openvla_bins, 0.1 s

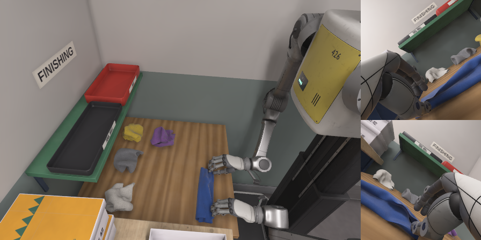R 160 249 1008, -77 46 45, -64 -60 -49, 20, tips 16 32 134, 25 68 135, 7 69 135, -11 69 131. L 151 379 861, -77 41 49, 63 63 45, 20, tips 16 -32 135, 25 -69 135, 7 -69 136, -11 -69 131. Base. Camera 885, 4 -75 -66

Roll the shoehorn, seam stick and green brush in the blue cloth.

129 126 127 128 129 127 66 127 125 128 128 130 128 128 130 128 128 130 128 129 127 126 128 129 127 63 127 130 128 128 126 128 128 126 128 128 126 128 128 128 128
